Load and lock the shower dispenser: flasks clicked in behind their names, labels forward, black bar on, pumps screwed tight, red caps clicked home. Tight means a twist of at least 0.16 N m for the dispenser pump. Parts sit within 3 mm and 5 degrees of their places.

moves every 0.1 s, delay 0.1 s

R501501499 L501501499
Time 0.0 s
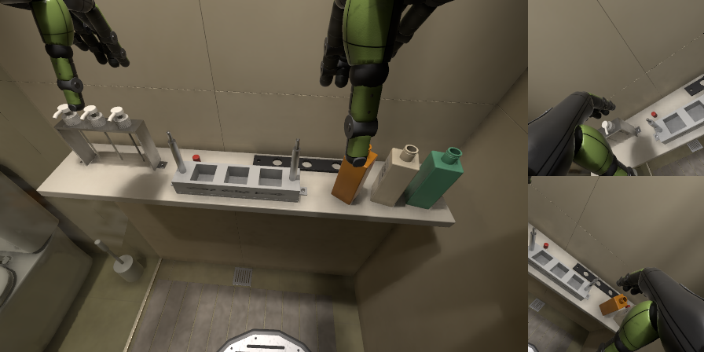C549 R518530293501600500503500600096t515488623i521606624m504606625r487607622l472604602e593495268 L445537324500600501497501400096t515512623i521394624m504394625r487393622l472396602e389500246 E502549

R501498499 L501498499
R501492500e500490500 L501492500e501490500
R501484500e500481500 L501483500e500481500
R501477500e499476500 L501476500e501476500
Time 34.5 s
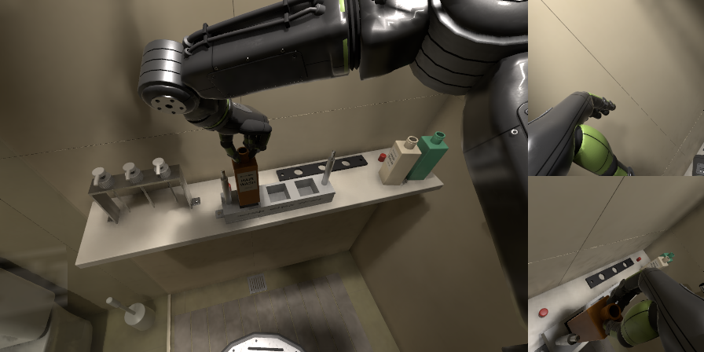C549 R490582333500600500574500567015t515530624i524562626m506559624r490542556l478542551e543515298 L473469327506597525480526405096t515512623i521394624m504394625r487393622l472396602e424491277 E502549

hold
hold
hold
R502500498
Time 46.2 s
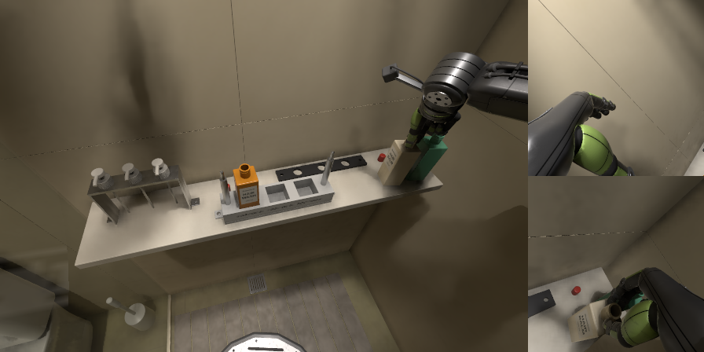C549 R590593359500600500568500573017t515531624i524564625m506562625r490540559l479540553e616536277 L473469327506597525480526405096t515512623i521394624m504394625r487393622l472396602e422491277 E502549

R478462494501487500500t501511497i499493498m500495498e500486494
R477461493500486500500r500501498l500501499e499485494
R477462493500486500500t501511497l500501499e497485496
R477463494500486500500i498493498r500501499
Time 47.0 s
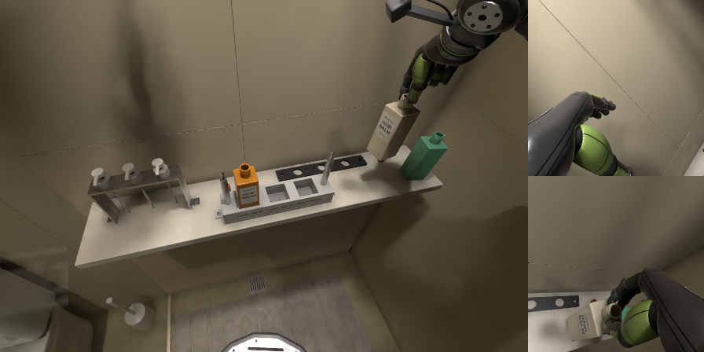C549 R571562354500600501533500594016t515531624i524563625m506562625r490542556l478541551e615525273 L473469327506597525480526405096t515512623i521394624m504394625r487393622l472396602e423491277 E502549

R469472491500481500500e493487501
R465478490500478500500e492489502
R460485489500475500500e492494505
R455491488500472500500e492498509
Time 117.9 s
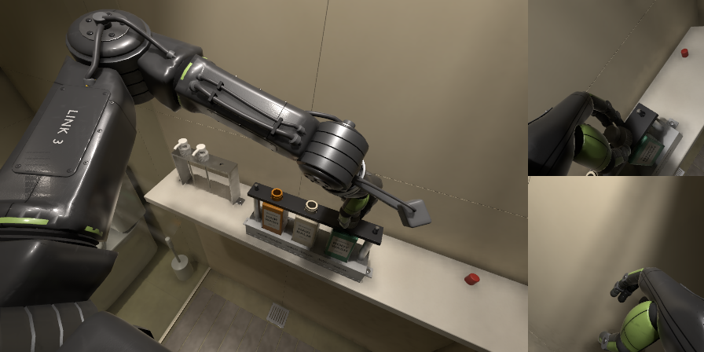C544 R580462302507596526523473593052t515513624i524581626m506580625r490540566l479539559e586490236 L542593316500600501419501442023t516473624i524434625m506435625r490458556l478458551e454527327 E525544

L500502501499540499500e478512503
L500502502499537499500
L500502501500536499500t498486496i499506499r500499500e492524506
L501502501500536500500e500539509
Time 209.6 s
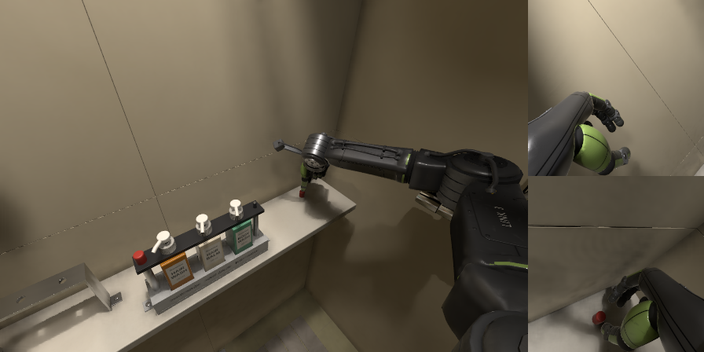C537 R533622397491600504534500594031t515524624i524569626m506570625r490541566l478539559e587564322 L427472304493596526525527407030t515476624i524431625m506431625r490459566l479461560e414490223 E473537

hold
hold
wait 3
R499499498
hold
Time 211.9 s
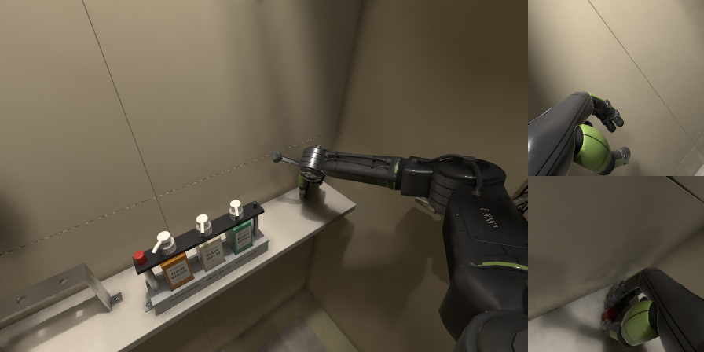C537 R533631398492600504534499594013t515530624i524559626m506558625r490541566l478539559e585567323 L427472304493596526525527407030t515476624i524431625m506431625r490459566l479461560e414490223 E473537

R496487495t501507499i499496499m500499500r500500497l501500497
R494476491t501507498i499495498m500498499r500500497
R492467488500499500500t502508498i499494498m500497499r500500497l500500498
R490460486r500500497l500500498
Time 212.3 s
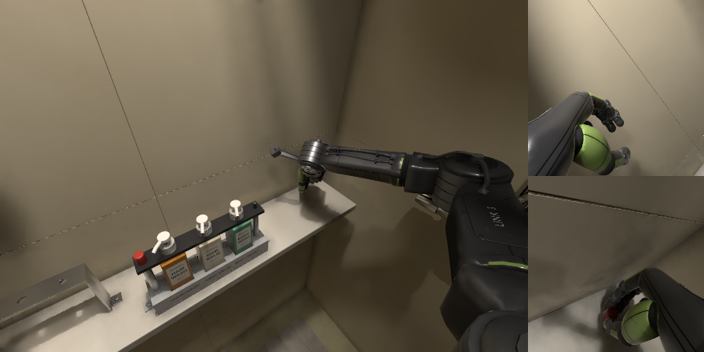C537 R531624396492600504534499594012t514532624i524559626m506559625r490540562l479540556e586565322 L427472304493596526525527407030t515476624i524431625m506431625r490459566l479461560e414490223 E473537

R489457485r500500497l500500498
R488457485t502509498i499494498l501501498e500483501 Le503499502
R488456485500499500500t502510498i498493498m500497499r500501497l500501498e498482501
R489457485t502511497m500496498l500501498e497482501
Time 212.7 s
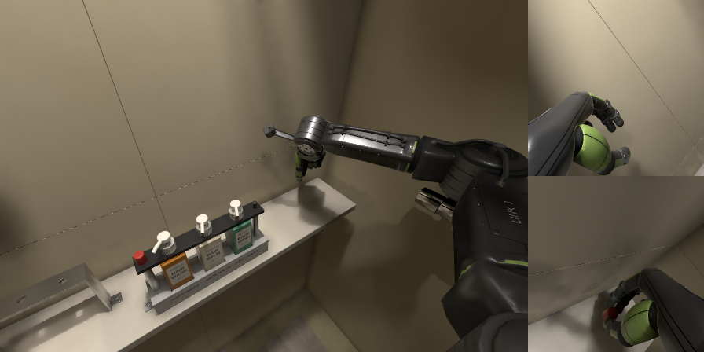C537 R526605390492600504533499594012t515532624i524559626m506559625r490540559l479540554e587559322 L427472304493596526525527407030t515476624i524431625m506431625r490459566l479461560e414490223 E473537

R489458484i498492498e495484502
R487460482499499500500i499492497r500501499l500501499
R484464479l500501499
R479473473500498499500
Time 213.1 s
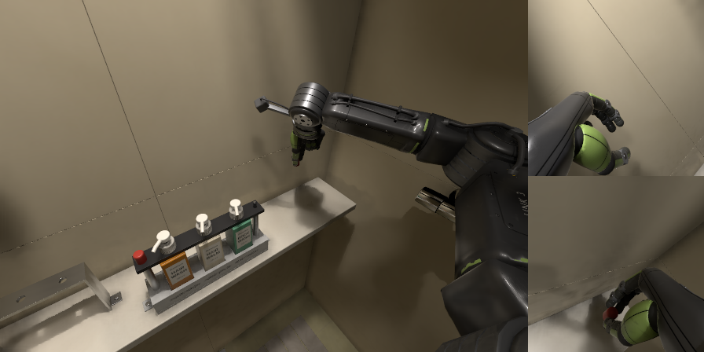C537 R521587383491600503531499595011t515532624i524558626m506558624r490542557l478541552e586552322 L427471304493596526525527407030t515476624i524431625m506431625r490459566l479461560e415489224 E473537

R475480468500498499500r499501499
R471487461500498500500
R467494456500498500500
R465498453500497500500e476491509
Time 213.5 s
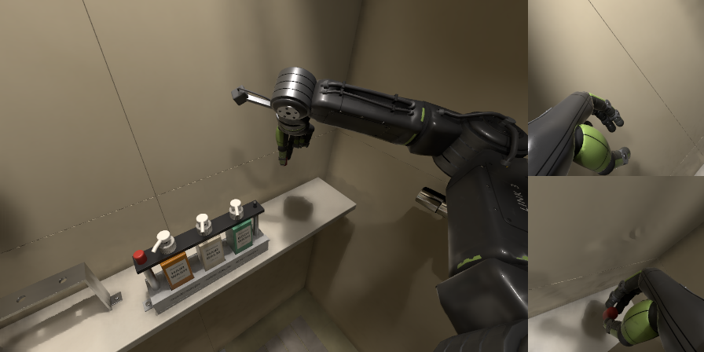C537 R511580368492600504529499596011t515532624i524558626m506558624r490542556l478542551e582548325 L427472304493596526525527407030t515476624i524431625m506431625r490459566l479461560e415489224 E473537

R464501454e475484508
R469508460499498500500e475483506
R477516469e480487504
R488521482499499500500e489493502
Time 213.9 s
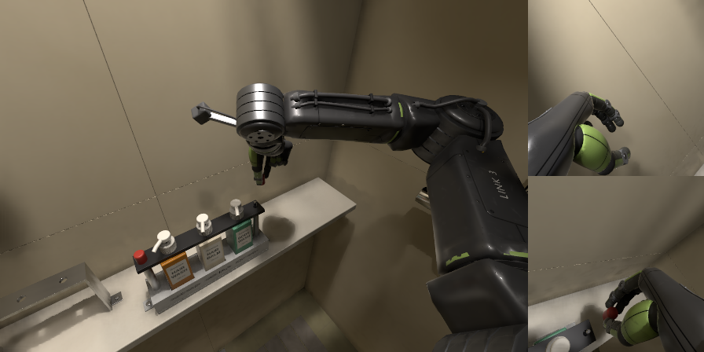C537 R497582351492600503526499597011t515532624i524558626m506558624r490542556l478542551e572543328 L427472304493596526525527407030t515476624i524431625m506431625r490459566l479461560e415489224 E473537

R497521494t502508498i498494498m500499500e497500501
R500514499
R501507499
hold
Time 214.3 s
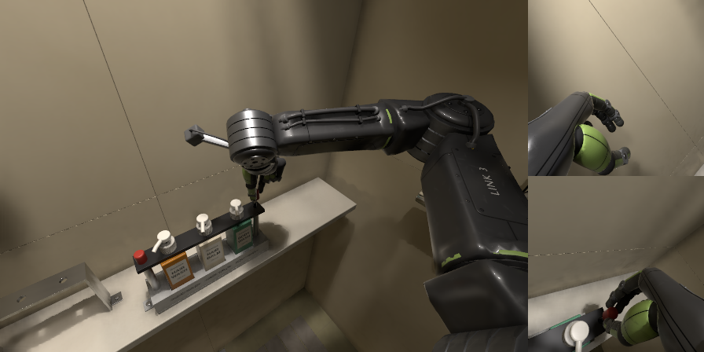C537 R495588348492600503525499597012t515532624i524559626m507559625r490542556l478542551e569542329 L427472304493596526525527407030t515476624i524431625m506431625r490459566l479461560e415490224 E473537

R500501499
hold
hold
hold
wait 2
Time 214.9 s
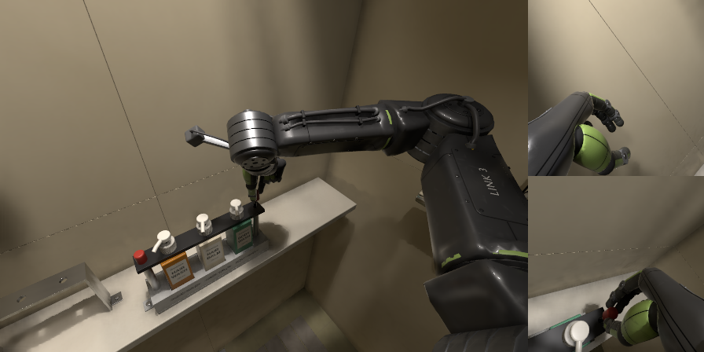C537 R495589348492600503525499597012t515532624i524559626m507559625r490542556l478542551e569543329 L427472304493596526525527407030t515476624i524431625m506431625r490459566l479461560e415490224 E473537

R501501499
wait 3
R499501499
R499502498
R499503498
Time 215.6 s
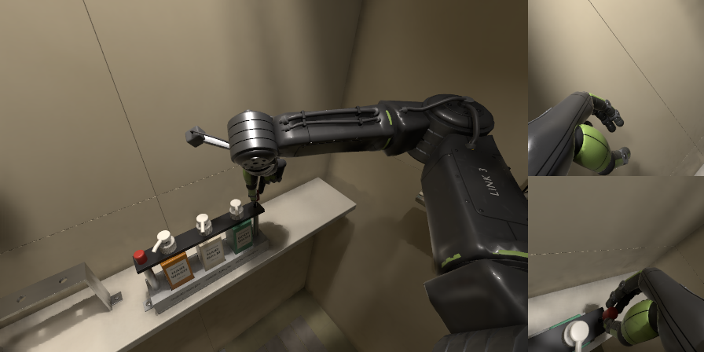C537 R495589348492600503525499597012t515532624i524559626m507559625r490542556l478542551e569543329 L427472304493596526525527407030t515476624i524431625m506431625r490459566l479461560e415490224 E473537

R499504498
R499505498
R500505498
R500505499
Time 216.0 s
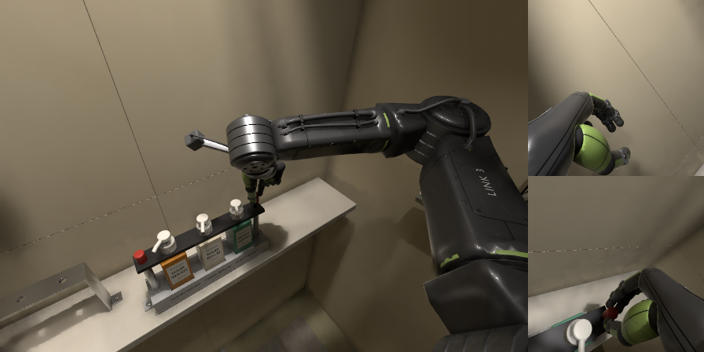C537 R495591348492600503525499597012t515532624i524559626m507559625r490542556l478542551e568544329 L427472304493596526525527407030t515476624i524431625m506431625r490459566l479461560e415490224 E473537

R500505499
R500504499
R500503499
hold
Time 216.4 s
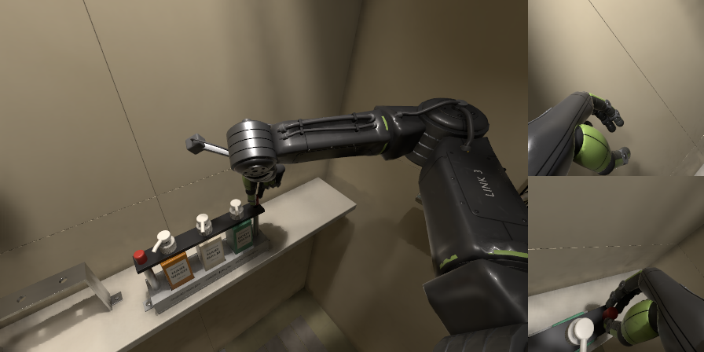C537 R495592348492600503525499597012t515532624i524559626m507559625r490542556l478542551e568544329 L427472304493596526525527407030t515476624i524431625m506431625r490459566l479461560e415490224 E473537

hold
hold
R500502499t502511497i499493498m499498499
R500503499m499497499
R501505499
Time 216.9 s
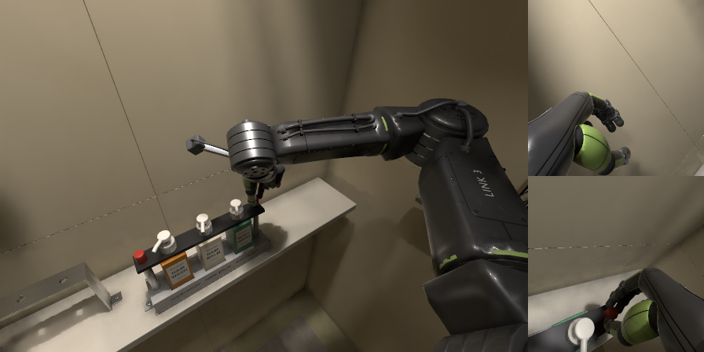C537 R495593348492600503525499597012t515532624i524559626m506559625r490542556l478542551e568545329 L427472304493596526525527407030t515476624i524431625m506431625r490459566l479461560e415490224 E473537

R501507499
R501508499
R501508499
R501508499t502512496i498492497
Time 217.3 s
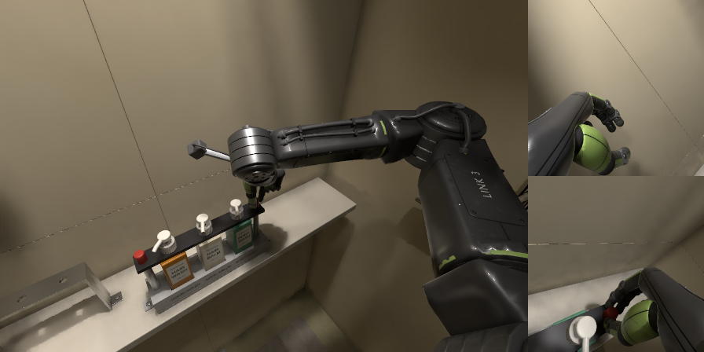C537 R495595348492600503525499597011t515532624i524558626m506558625r490542556l478542551e569546329 L427472304493596526525527407030t515476624i524431625m506431625r490459566l479461560e415490224 E473537

R501508499t502513496i498492497
R501508499t502514496i498491497m500497499
R501508499t502515496
Rt502515495
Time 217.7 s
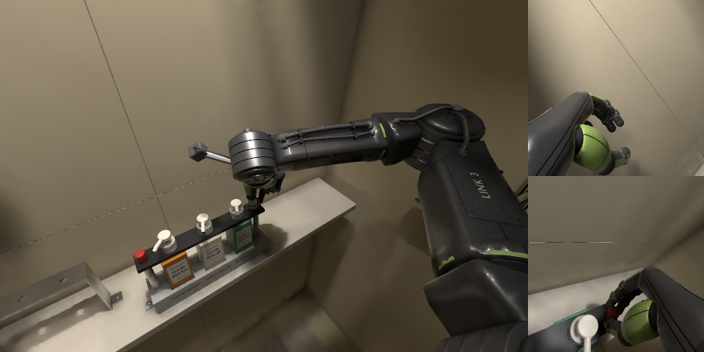C537 R495596348492600503525499597009t515533624i524558625m506557624r490542556l478542551e569547330 L426472305493596526525527407030t515476624i524431625m506431625r490459566l479461560e415490224 E473537

hold
hold
R501503500
R501499500
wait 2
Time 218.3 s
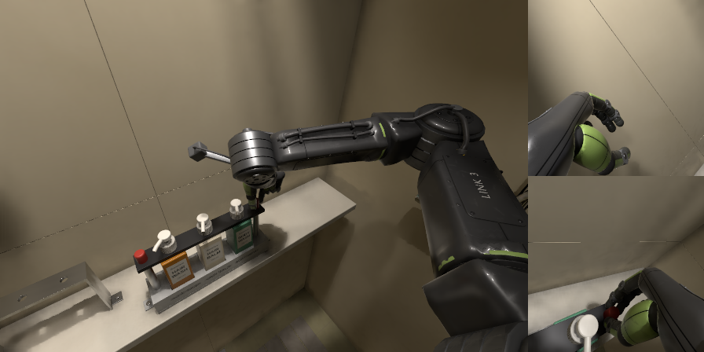C537 R495596348492600503525499597009t515533624i524558626m506558624r490542556l478542551e569547330 L426472305493596526525527407030t515476624i524431625m506431625r490459566l479461560e415490224 E473537

R501500499
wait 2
R501499500
R501498500
hold
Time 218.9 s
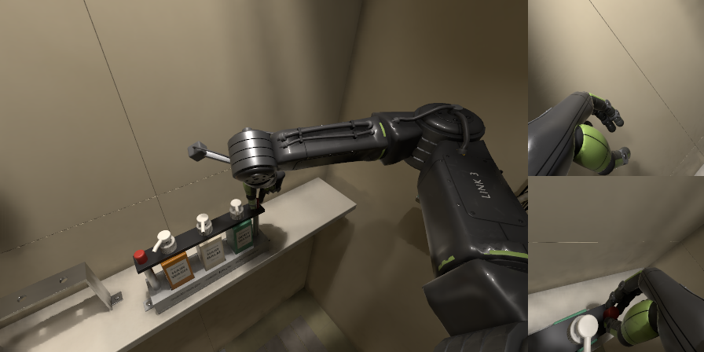C537 R495595348492600503525499597010t515533624i524557626m506558625r490542556l478542551e569546329 L427472305493596526525527407030t515476624i524431625m506431625r490459566l479461560e415490224 E473537

hold
R501501499
hold
R501500499
hold
R500501499
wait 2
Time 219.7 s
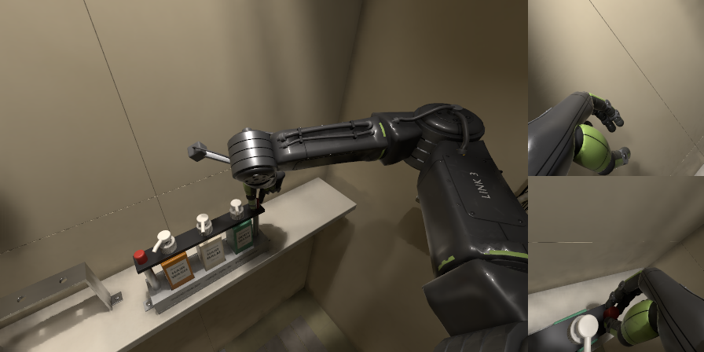C537 R495596348492600503525499597009t515533624i524557626m506558625r490542556l478542551e569547329 L427472304493596526525527407030t515476624i524431625m506431625r490459566l479461560e415490224 E473537

hold
R501499499t501510497i498493497m500498499
R501498500t500503499i500498499m500499499
Rt500499500i500501500m500501500
Rt500497500i500503500m500504500
Rt500496500i500507500m500507500
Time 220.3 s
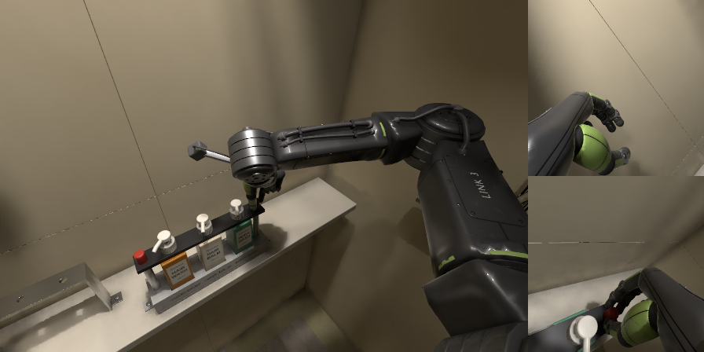C537 R495595348492600503525499597013t515530624i524559626m506558625r490542556l478542551e569546329 L427472304493596526525527407030t515476624i524431625m506431625r490459566l479461560e415490224 E473537

Rt500492500i500513500m500510501r500498503l500500503
Rt500492500i500509500r500498506l501498505
Rt500497500r500499504l500499503
R500500498i499500500m501502500r500500502l501498504
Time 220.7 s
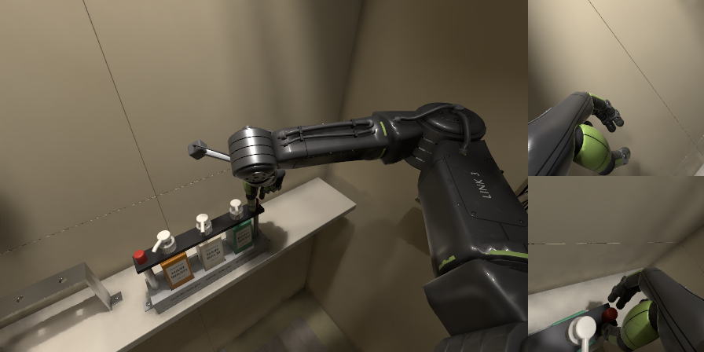C537 R495595348492600503525499597031t515523624i524570626m506568625r490540560l478541555e569546329 L427472304493596526525527407030t515476624i524431625m506431625r490459566l479461560e415490224 E473537

R500492498t500502500r500500502l500499504
R501481498l501499503
R503468499r500500502l500500502
R508457498r500500502e507478493
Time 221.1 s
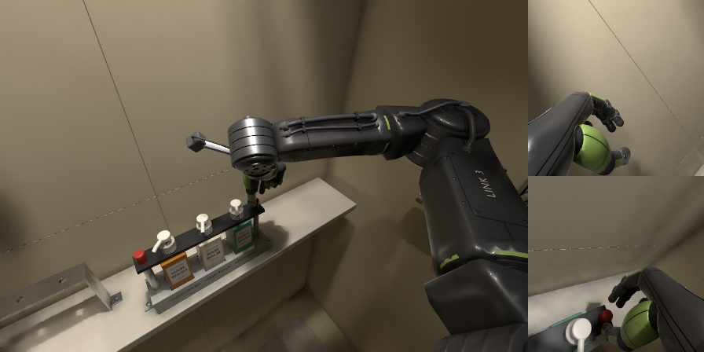C537 R495589348492600503525499597030t515524624i523569626m507570625r490540563l478539558e569545329 L427472304493596526525527407030t515476624i524431625m506431625r490459566l479461560e415490224 E473537

R519456497r500500502e518473487
R529459496r500500502l501500501e527477483
R535463495r500500502e531486482
R534467496e530486480
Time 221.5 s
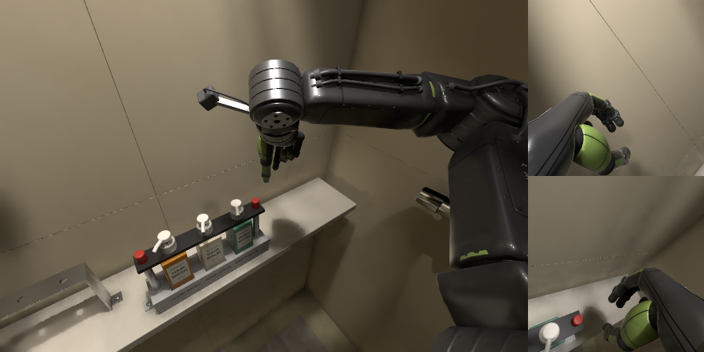C537 R505571347492600503525499597030t515524624i523569626m507570625r490540565l479539560e577535324 L427472304493596526525527407030t515476624i524431625m506431625r490459566l479461560e415490224 E473537

R526475497e522489484
R516484497e513494490
R506493498
hold
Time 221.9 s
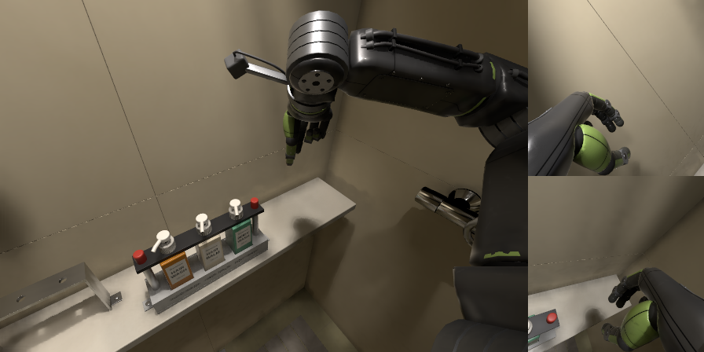C537 R514561346492600503525499597030t515524624i523569626m507570625r490540566l479539560e586532318 L427471305493596526525527407030t515476624i524431625m506431625r490459566l479461560e414489224 E473537

hold
hold
hold
hold
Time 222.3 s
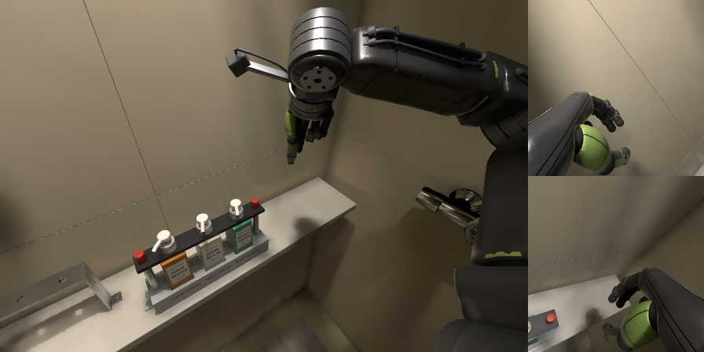C537 R514561346492600503525499597030t515524624i523569626m507570625r490540566l479539560e587532317 L427472305493596526525527407030t515476624i524431625m506431625r490459566l479461560e415490224 E473537

hold
hold
hold
hold
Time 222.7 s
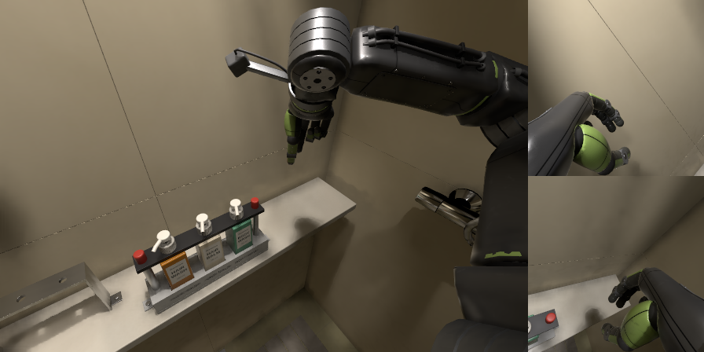C537 R514561346492600503525499597030t515524624i523569626m507570625r490540566l479539560e586531317 L427471305493596526525527407030t515476624i524431625m506431625r490459566l479461560e415489224 E473537

hold
hold
hold
hold
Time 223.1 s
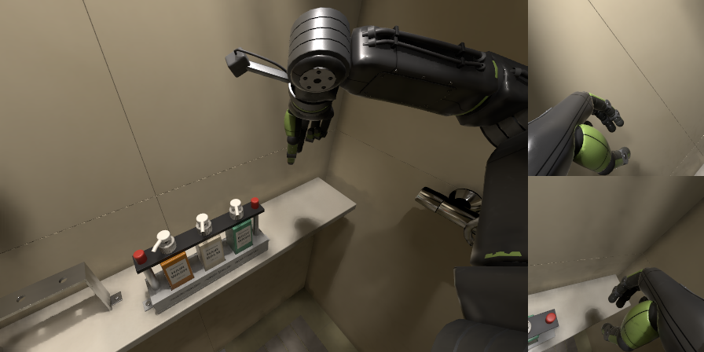C537 R514561346492600503525499597030t515524624i523569626m507570625r490540566l479539560e586532317 L427471305493596526525527407030t515476624i524431625m506431625r490459566l479461560e415490224 E473537

done
